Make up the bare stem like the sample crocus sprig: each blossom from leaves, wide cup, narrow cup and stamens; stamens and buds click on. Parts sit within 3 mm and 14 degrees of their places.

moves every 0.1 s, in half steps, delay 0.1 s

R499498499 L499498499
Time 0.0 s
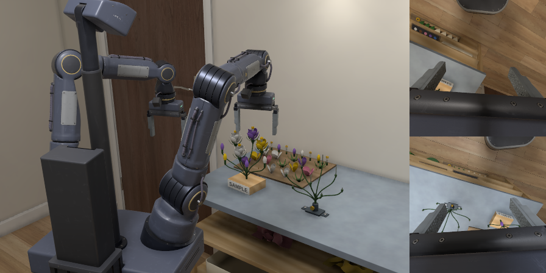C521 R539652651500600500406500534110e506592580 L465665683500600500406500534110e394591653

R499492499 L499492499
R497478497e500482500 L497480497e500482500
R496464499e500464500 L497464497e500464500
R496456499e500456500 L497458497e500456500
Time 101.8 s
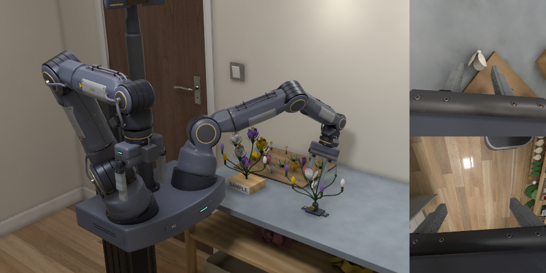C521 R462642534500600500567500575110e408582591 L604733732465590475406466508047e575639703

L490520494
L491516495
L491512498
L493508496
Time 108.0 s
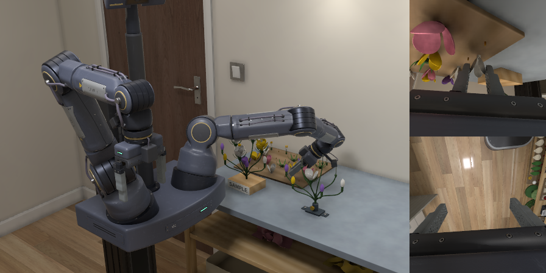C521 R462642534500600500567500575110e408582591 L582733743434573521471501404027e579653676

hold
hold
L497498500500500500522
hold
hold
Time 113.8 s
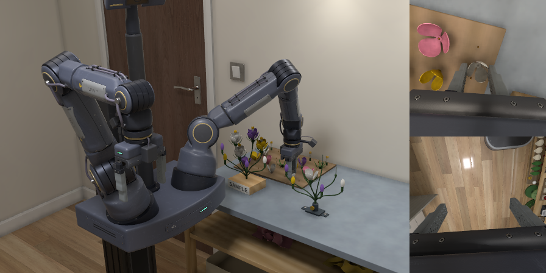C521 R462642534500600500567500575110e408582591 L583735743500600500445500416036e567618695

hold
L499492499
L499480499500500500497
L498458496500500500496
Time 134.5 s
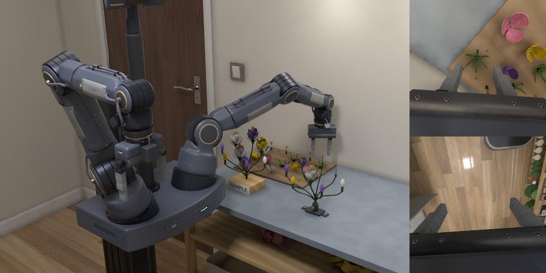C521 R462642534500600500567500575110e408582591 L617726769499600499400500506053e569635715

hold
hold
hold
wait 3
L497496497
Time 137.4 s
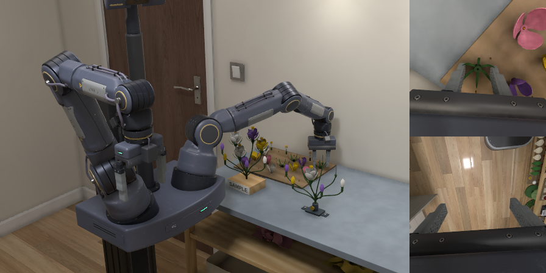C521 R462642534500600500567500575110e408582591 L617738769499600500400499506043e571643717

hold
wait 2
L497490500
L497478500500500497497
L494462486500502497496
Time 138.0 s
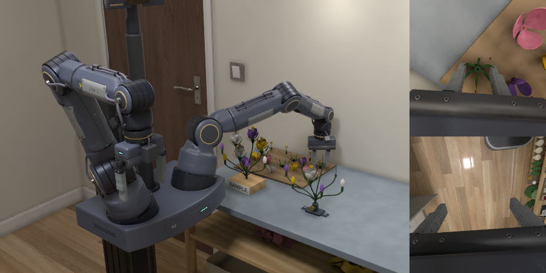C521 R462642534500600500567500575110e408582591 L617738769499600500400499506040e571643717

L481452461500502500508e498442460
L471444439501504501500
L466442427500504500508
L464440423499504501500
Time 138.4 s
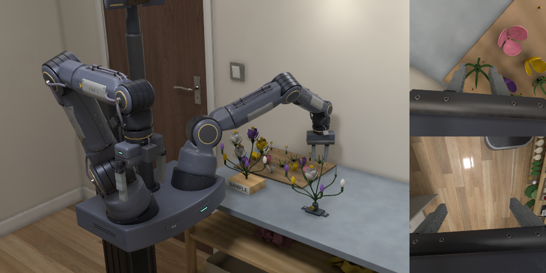C521 R462642534500600500567500575110e408582591 L614728761500600500400500508038e570631709

L461440423499504501500
L461440420499504501500
L463442421
L463442421500504500500
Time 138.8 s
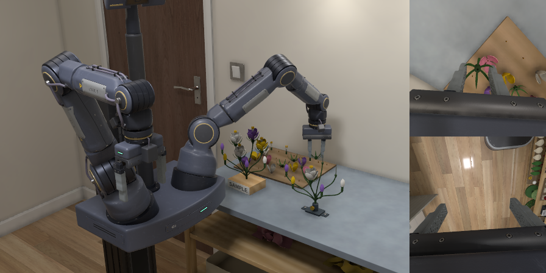C521 R462642534500600500567500575110e408582591 L607716744500600500401500510037e562612698

L461442420500504500500
L463444421500504503500
L463444419500504503500
L463446419500504500508
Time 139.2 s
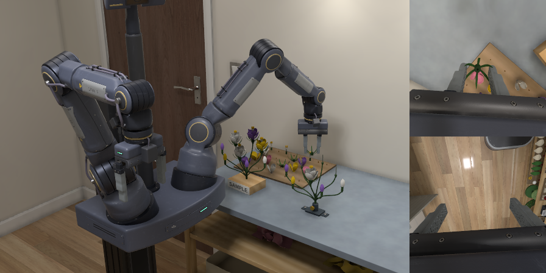C521 R462642534500600500567500575110e408582591 L599703726500600500401500513037e549597689

L461446420500504500500e426452487
L461446420499504501500
L463448419499504501500
L464458423500504500500
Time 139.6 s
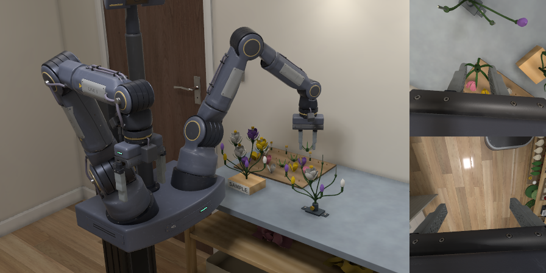C521 R462642534500600500567500575110e408582591 L591692708500600500401500516036e532586687

L467474428500504500500
L476494449
L490514478
L498520496
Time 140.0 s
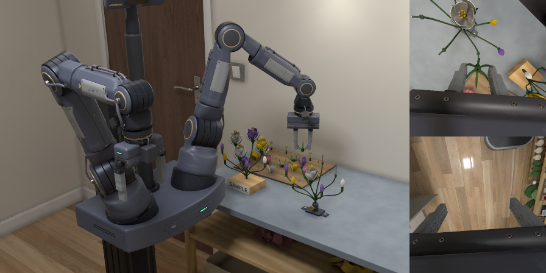C521 R461642534500600500567500575110e408582591 L584686694500600500402500519036e521582692

hold
hold
hold
hold
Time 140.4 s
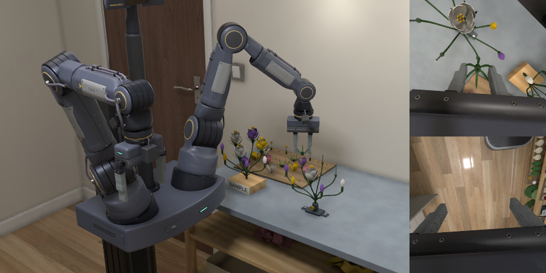C521 R462642534500600500567500575110e408582591 L584689693500600500402500519036e522582690

hold
L499500501
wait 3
L499500501500502503500
L497504503499502504500
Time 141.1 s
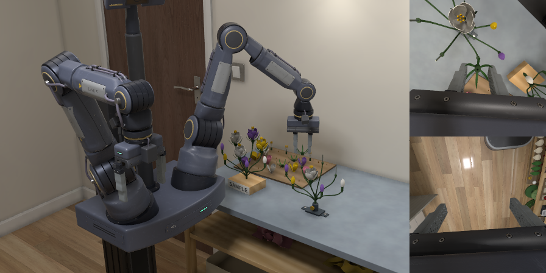C521 R462642534500600500567500575110e408582591 L584689693500600500402500519036e523582690

L497510503499500507500
L499512501499500507500
L499510501499500504500
L499510501
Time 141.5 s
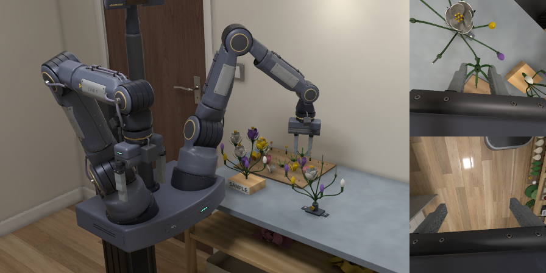C521 R462642534500600500567500575110e408582591 L584691693495600499402495519036e526583686

L497510500
L497510500
L499510501
L499510501
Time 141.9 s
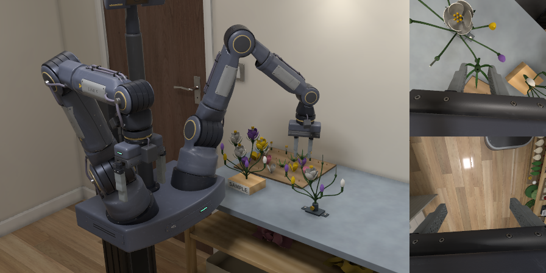C521 R462642534500600500567500575110e408582591 L584694693495600499402495519036e528584685

L499510501
L499510501
L499510501
L499510501
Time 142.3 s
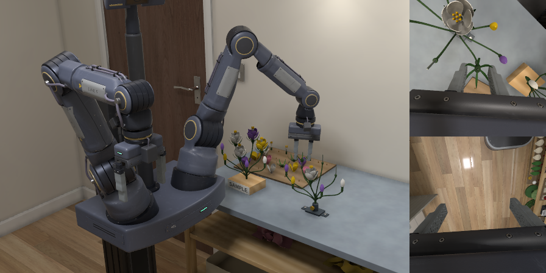C521 R462642534500600500567500575110e408582591 L584696693495600499402495519036e530585683

L497510500
L497510500
L499510501
L499510501
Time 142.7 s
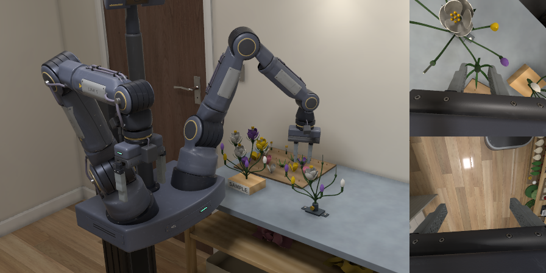C521 R462642534500600500567500575110e408582591 L584699693495600499402495519036e532585682

L499510501
L499506501
hold
hold
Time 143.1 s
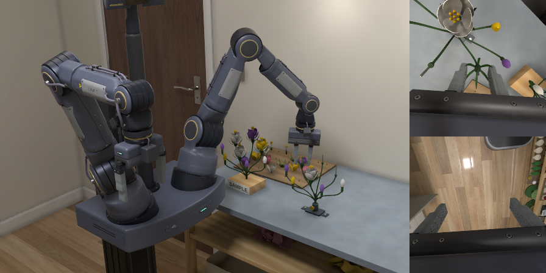C521 R462642534500600500567500575110e408582591 L584701693495600499402495519036e534586681

L499500501500500500518
hold
hold
hold
hold
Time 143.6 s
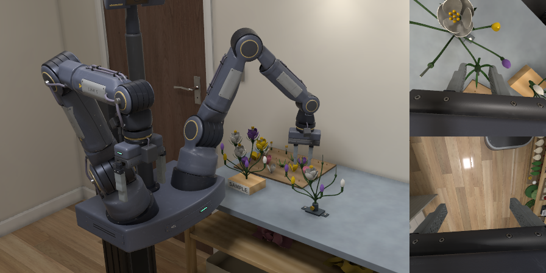C521 R462642534500600500567500575110e408582591 L584701693494600499402495519046e534586681

hold
L497492500
L497470500
L496450510499498499500
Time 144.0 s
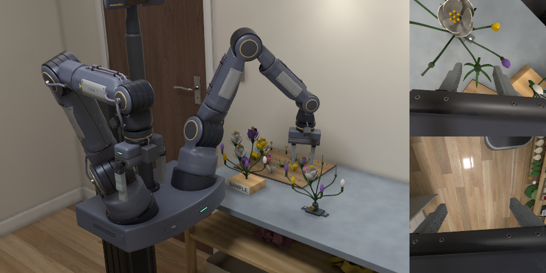C521 R462642534500600500567500575110e408582591 L584699693494600499402495519054e533586681

L491444537499494499500
L486452567501490499500
L481474590501488499500
L479496602500488500500
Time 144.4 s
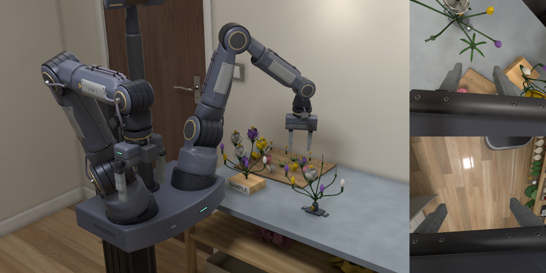C521 R461642534500600500567500575110e408582591 L582689703496600499401496514054e524583690

L478512606500488500500
L478518601501488499500
L478522603501486499500
L478526603501488499500
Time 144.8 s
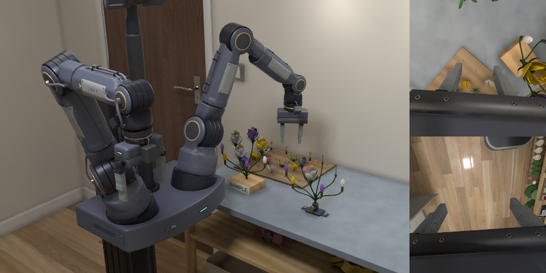C521 R462642534500600500567500575110e408582591 L578692726496600498400497505054e526584695

L478528601501488499500
L478530601501488499500
L478532603501488499500
L479532599501488499500
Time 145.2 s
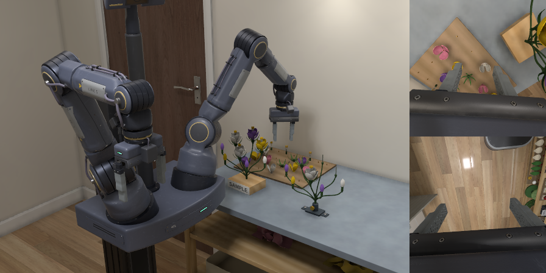C521 R462642534500600500567500575110e408582591 L573698748497600498400497495054e539590697

L478532598501486499500
L478534598501486499500
L478536601501488499500
L476538599501488499500
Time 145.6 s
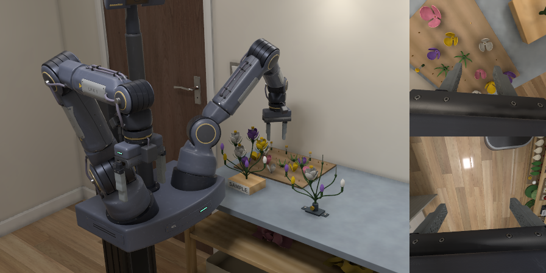C521 R462642534500600500567500575110e408582591 L569706770498600498401498486054e550601707

L477538595501488499500
L478540598501488499500
L479542596501488499500
L480544592503486497500
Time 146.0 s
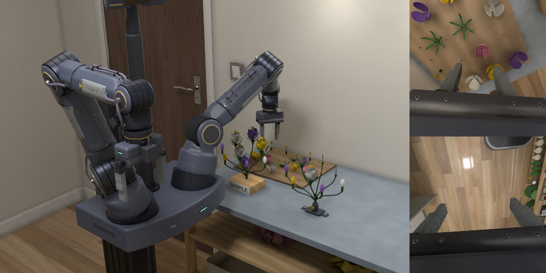C521 R462642534500600500567500575110e408582591 L565715791499600498403499477054e556616722

L482544583504486498500
L484540566503488500500
L491534537
L495528514
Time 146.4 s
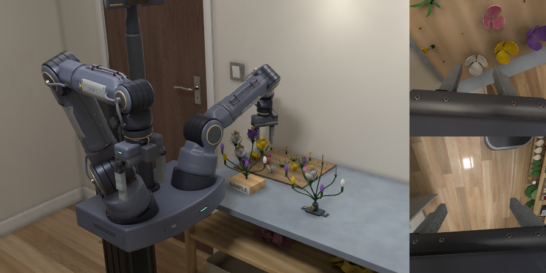C521 R462642534500600500567500575110e408582591 L561725807499600499405499468054e555631736

L499514501501500499500
hold
hold
hold
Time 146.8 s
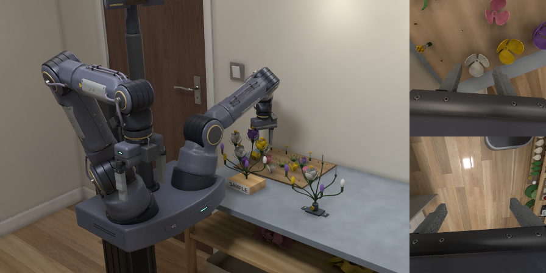C521 R462642534500600500567500575110e408582591 L561728808500600500405500468054e554635738

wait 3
L497498497
hold
L499498499
hold
hold
L500510500
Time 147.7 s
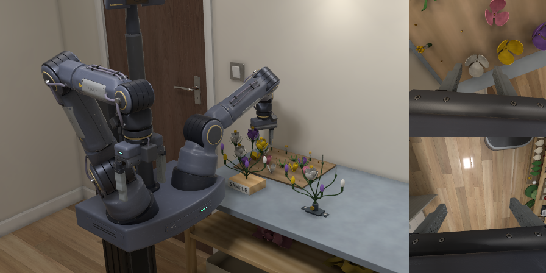C521 R462642534500600500567500575110e408582591 L561728808500600500405500468054e554634738

L501530501
L500536503500498500500
L499528501
L499516499
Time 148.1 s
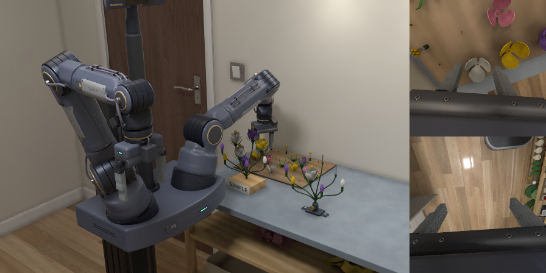C521 R462642534500600500567500575110e408582591 L561733808500600500405500468054e555638739

L499504499
hold
hold
L497498500500500500497
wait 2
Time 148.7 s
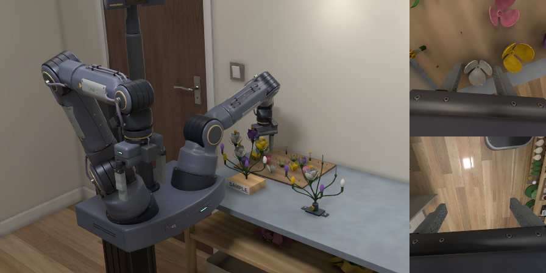C521 R462642534500600500567500575110e408582591 L561735808500600500405500467054e555639740

hold
L499498499500500500497
hold
L499498499500500500497
